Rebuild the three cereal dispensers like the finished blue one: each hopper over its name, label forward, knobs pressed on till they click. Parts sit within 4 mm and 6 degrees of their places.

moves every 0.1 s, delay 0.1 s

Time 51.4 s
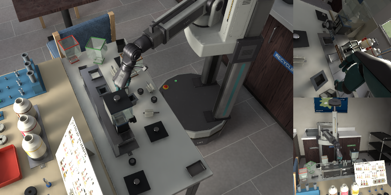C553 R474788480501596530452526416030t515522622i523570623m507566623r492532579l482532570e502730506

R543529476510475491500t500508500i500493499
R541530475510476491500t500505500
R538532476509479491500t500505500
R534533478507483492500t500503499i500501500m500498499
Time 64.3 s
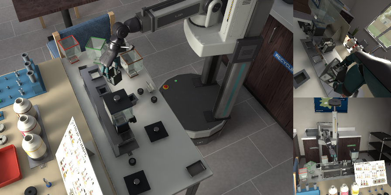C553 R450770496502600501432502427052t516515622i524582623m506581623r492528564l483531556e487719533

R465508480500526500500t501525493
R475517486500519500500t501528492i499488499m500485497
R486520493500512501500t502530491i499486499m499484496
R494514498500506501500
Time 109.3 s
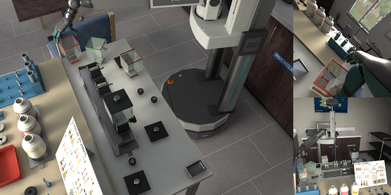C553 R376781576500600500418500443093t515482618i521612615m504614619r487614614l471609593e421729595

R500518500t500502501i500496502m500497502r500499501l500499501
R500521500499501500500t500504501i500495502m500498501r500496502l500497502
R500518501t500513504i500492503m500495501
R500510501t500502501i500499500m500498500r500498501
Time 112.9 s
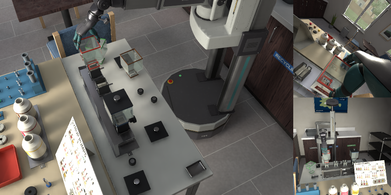C553 R424737514502600496410500456093t515494623i522603619m504603623r488605620l472597601e468691542

hold
hold
R499499502
hold
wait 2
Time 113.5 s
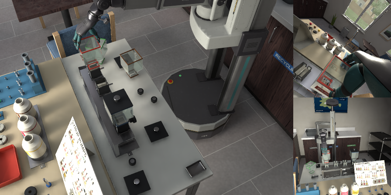C553 R424737514502600496410500456093t515494623i522603619m504603623r488605620l472597601e468691542

R499499502i499472504r499494502
R498499502
R498504502
R499508501
R500509502500500501500
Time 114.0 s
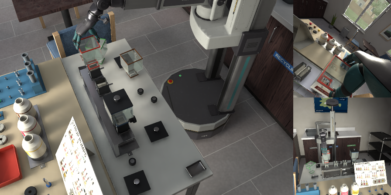C553 R424737514502600496410500456093t515494623i521603619m504602623r487605620l472597601e468691542

R501508502499500502500
hold
hold
hold
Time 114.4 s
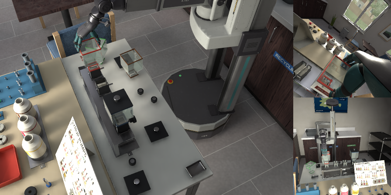C553 R424741515500600495410498456093t515494623i521603619m504602623r487605620l472597601e469695543

R499500501t500535500i499479504m500491501r500495501
Rt500512501i500493502m500497500r500498501
Rt500499500i500501500m500501500r500501500
Rl500501499
Ri500501499m500501500r500501499l500502499
Rt500501500m500501500l500502499
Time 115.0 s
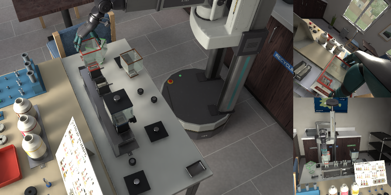C553 R424741515500600495410498456093t515490622i521605618m504604623r487606619l472598600e469695543

Rt500498499i500503498m500503499r500503498l500503498
Rt500497498i500504497m500504498
Rm500503499l500501499
Rt500498498i500500499m500503498r500502499l500503499
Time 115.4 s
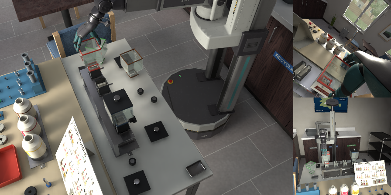C553 R424741515500600495410498456093t515489621i521609617m504608622r487609618l472601598e469695543

Rt500498499l500504498
Rt500498499l500504498
Rt500498500
hold
Rl500501499
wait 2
R500487501t500499499i500501500m500501500r500501499l500501499
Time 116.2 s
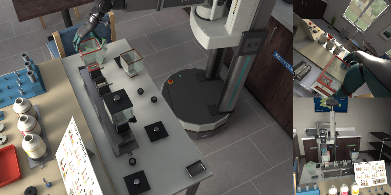C553 R424741515500600495410498456093t515485620i521608616m504610620r487610617l472606595e469695543

R499475503t500498499i500502499m500502499r500502499l500502499
R497473514t499497498i500503498m500503498r500503498l500503498
R494480527
R492493541500497499500
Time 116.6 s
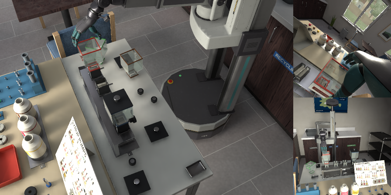C553 R423732518500600495410498456093t515483618i522611615m504612619r487613615l472608594e468686548

R491506550501493500500
R492519550501488500500
R494529546501483500500
R495536541501480500500
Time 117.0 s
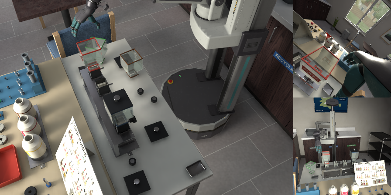C553 R420736538501600496417499444093t515482618i522611614m504613618r487614615l472609593e463692567

R496538538501479500500
R497541537501480500500
R498543536501480500500
R498544535501480501500
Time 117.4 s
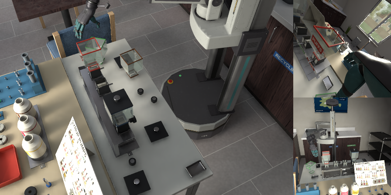C553 R419751552501600498435499424093t515482618i522611614m504613618r487614615l472609593e458703580

R498544534501480501500
R499544534501481500500
R500541531501482500500
R500534523501486500500
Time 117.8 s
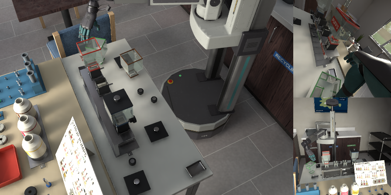C553 R419772569501600499463499407093t515482618i522611614m504613618r487614615l472609593e449723598

R500526514501490500500
R500515507501495500500
R500505502500498500500
hold
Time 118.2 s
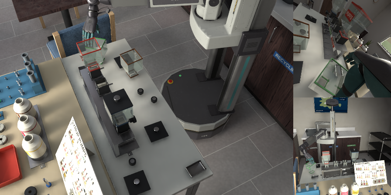C553 R419782574500600500475500403093t515482618i522611614m504613618r487614615l472609593e447729602

hold
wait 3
R499500499
hold
hold
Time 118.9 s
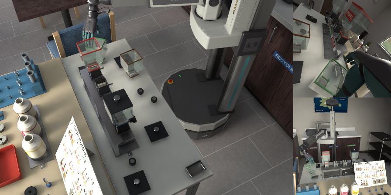C553 R419781574500600499476499403093t515482618i522611614m504613618r487614615l472609593e446729601

hold
R500509500
R500518500t500502501m500499501r500499501l500499501
R500521500t500503502i500497502m500497502r500496502l500497502
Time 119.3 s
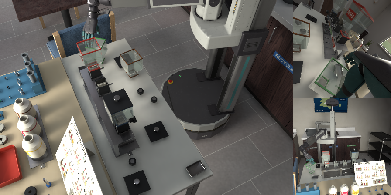C553 R419785573500600499476499403093t515483618i522611614m504613618r487613615l472609593e447732601

R499517500501500500500t501511503i500497501m500498500
R499510500t501500500i500501500m500499501r500499501
Rt500499500i500499501m500499501r500500501
Rt500509502i500495502m500497501
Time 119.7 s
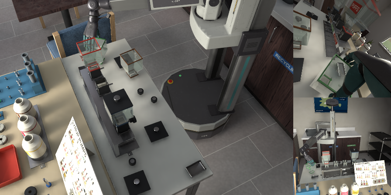C553 R419790573500600500476500403093t515486620i521610615m504611620r487611617l472606595e446736601

Rt500498499i500499500m500499500r500498501l500499501
Rt500499500i500498501m500496502r500494502l500496503
Rt500494499i500496503m500494503r500492502
Rt500497499i500492504m500491502r500495502l500495503
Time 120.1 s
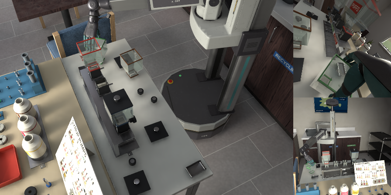C553 R419790573500600500476500403093t515487620i521606618m504606622r487605619l472603598e446736601

Ri500496502m500497501r500497501l500496502
Ri500501499m500497500r500496500
Rt500509502i500499500r500495500l500497502
Rt500509503r500498500l500499501
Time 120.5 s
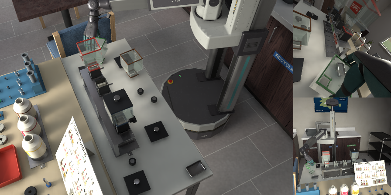C553 R419790573500600500476500403093t515487620i521603619m504601623r487600619l472598600e446736601

Rt500509502i500497501r500499500l500499501
Rt500508502i500495502m500496501r501497501l500499501
Rt499508501i500494502m500495501
Rt499509502i500493503m500494501r500495501
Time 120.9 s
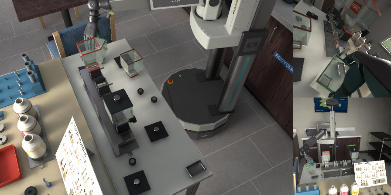C553 R419790573500600501476501403093t516490621i522603619m504600623r487600619l472597601e446735601

Rt499511502r500496501
Rt499513502i499492503
Rt499515502
R500499501500501500500
R501489500501503500500t499518502i500491502m500494500
R502477498502506499500
R506467495505513498500t499520502i500490503m501493501r501496501
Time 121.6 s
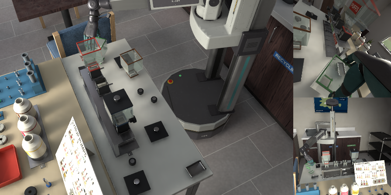C553 R419787573501600502473502404093t516490622i521602619m504600623r487600620l472596601e448731599

R511462493507520497500
R515459490509523496500t498522502i500488503m501492501
R517459489509523495500
R518459488508524494500t498525502i499487503r500495501
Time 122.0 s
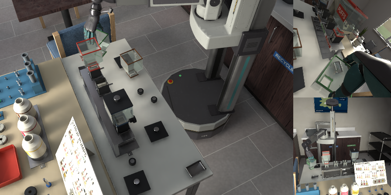C553 R425770570508599512447514417093t515490622i522602620m504600623r488601620l472596601e458714589

R520459488508524493500
R521458488507524492500t500527501i499486503m500491500r500494501
R521458489506525491500t500528501m500490500
R522458488506525490500t500530501i499485503
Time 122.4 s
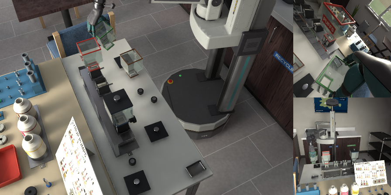C553 R434753565523596517423529443093t515491622i521602620m504600623r487600619l472596601e467697578

R521459488505524490500i500484504m501489501r500493501
R519462489504521490500t499532501i500483504
R516468491503517491500
R509481495501510495500t499534501i499482504m501488501r500492502
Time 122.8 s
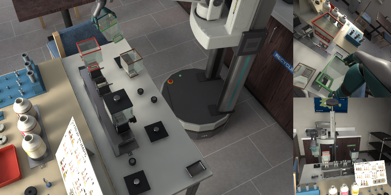C553 R444736560541590512413543474093t516491622i522602620m504600623r487600619l472596601e470683570

R503493499500503498500t499536500i499481503
Rt499537500
Rt499539500i499480504m501487501
Rt499540499m501487500
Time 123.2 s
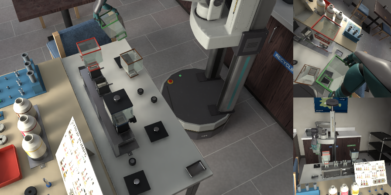C553 R446732559544589510413545479093t516491622i521601620m504600623r487600620l472596601e470681569

Rt498541499i500479504m501486500
R499500501t499542499i500478504
Rt499544498
R499500501t499543499
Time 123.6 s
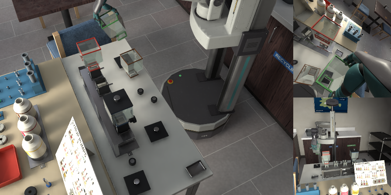C553 R446733559544589510413545479093t515490622i522601620m504599623r487600620l472596601e470682569

R499500501
Rt499542499r501492502
hold
B499502500
B497509500
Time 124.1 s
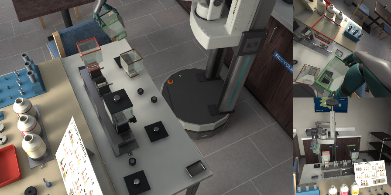C553 R446733559544589510413545479093t515490622i522601620m504599623r488600620l472596601e470682569

B494519500
B492529500
B489537501
B487543501
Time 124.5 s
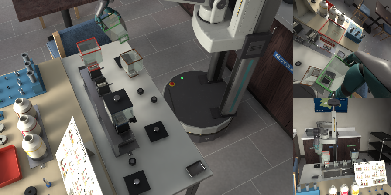C553 R450733551544589510413545479093t515490622i522601620m504599623r488600620l472596601e473682562

B486547501
B486550500
B485550500
B486548501
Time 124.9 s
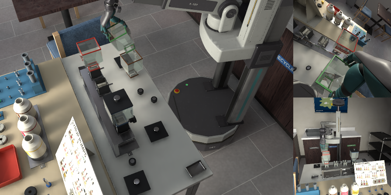C553 R459733531544589510413545479093t515490622i522601620m504599623r488600620l472596601e482682544

B487543501
B489537500
B491529500
B494520500
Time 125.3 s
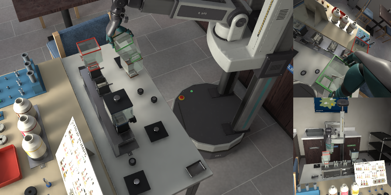C553 R468733514544589511413545479093t515490622i522601620m504599623r488600620l472596601e491682526

hold
hold
hold
hold
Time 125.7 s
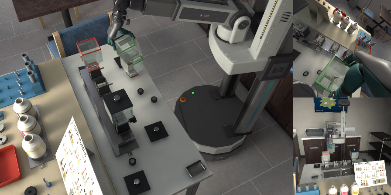C553 R469733512544589510413545478093t515490622i522601620m504599623r488600620l472596601e493682521

hold
Rt500541499
hold
hold
R493498496502507500500
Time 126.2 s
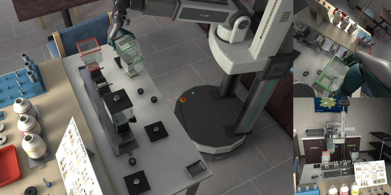C553 R469733511544589510413545478093t515490622i522601620m504599623r488600620l472596601e493682521

R487495490503515501500
R482493484505522503500
R479492480506528505500
R477494479507531506500
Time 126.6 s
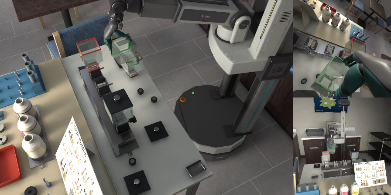C553 R463731506543590505410543503093t515490622i522601620m504599623r488600620l472596601e490680515

R477497478507532508500
R476499478507532510500
R476501479506531511500
R475502480505530513500
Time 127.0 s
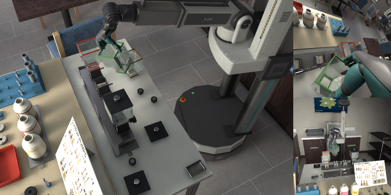C553 R453730496531595496418529550093t515490622i522601620m504599623r488600620l472596601e485679499

R475503481505529515500
R476505483505528516500
R479507485505526515500
R486511491503519512500
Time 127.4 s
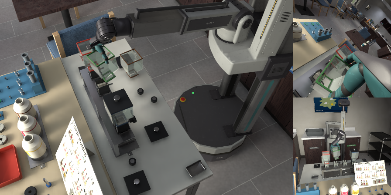C553 R442732488507600495443508582093t515490622i522601620m504599623r488600620l472596601e479683483

R492513496502512508500t500540499i498479503r500492502
R497508500501506504500
R499503500
Rt499542499i499477504m500485501
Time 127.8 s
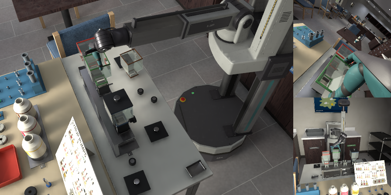C553 R438736485497600498456500590093t516490622i521601620m504599623r487600620l472596601e477690475

Rt499543498m500484501
hold
hold
hold
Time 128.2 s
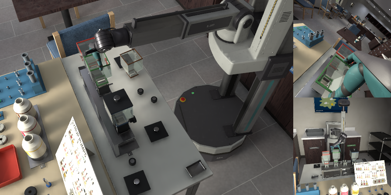C553 R438737485497600498456501590093t516490622i521601620m504599624r487600620l472596601e477690475

R499498502
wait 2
R500499501
hold
R499503501t498543498i500477503m501485500
R498509501
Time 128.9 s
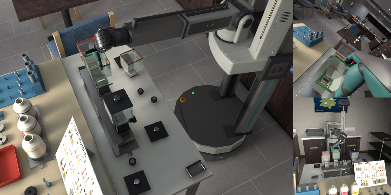C553 R438736485497600498456501590093t516490622i521601620m504599624r487600620l472596601e477690475

R499511502499499500500
R500509505497498500500
R500506506497498501500
hold
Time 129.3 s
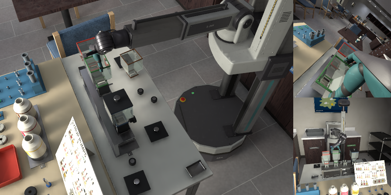C553 R438740486497600496455502589093t516490622i521601620m504599624r487600620l472596601e477693477

R499500502499500500500
R499500501
hold
Rt498522502i500488503m501492501r500496501
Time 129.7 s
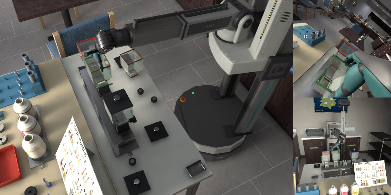C553 R438741486496600494454504589093t515490622i521601620m504599624r487600620l472596601e478693478

Rt500499500i500499500m500499500r500499500
Ri500500499m500501500r500501500
Ri500500499l500501499
Rt500501499i500501499m500501500r500501500
Rt500500499i500502499m500501500r500501500l500502499
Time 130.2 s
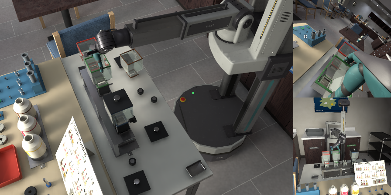C553 R438741486496600494454503589093t516487621i522602619m504601624r487602620l472597601e478693478

Rt500497497i500504498m500504499r500504499l500503498
hold
Ri500501500m500503499r500503499l500502499
Rt499500500i500501500m500505498r500504498l500504498
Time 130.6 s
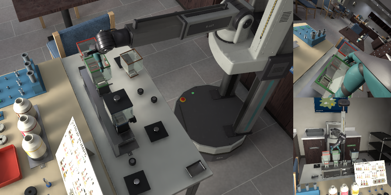C553 R438741486496600494454504589093t516485619i522606617m504605623r487606619l472600599e478693478

Ri500502500r500504498l500504497
Rl500504497
Rt500500501m500502499l500503498
Ri500501499
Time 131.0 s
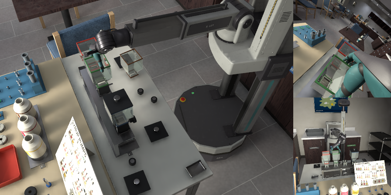C553 R438741486496600494454504589093t515485619i522608617m504609621r487609617l472604597e478693478

Rr500501500
R500497501t500499499i500501499m500501499r500502499l500502499
R500492502
R499487502
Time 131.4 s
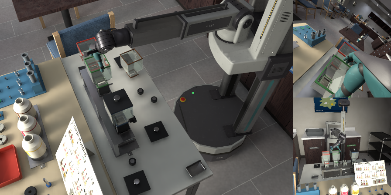C553 R438740486496600494454504589093t515485619i522609616m504611620r487611617l472607595e478693478

R499485501
R499487501
hold
hold
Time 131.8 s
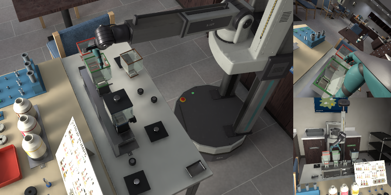C553 R438735487496600494454504589093t515484619i522609616m504611620r487612616l472607595e478688478

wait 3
Rt500501500r501499500
Rt500502502i501498502m501498501r500481504l500495503
Rt500504503i502496503m502496502r501449498l502470510
Rt500505503i502495503m502495503r503431475l506441499
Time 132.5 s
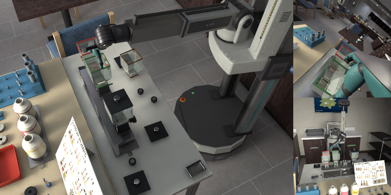C553 R438735487496600494454504589093t515486620i523607618m505609620r487588620l472597600e478688478

Rr504445463l509437477
Rl508459471
Rt500501500l504484477
Rl502496489
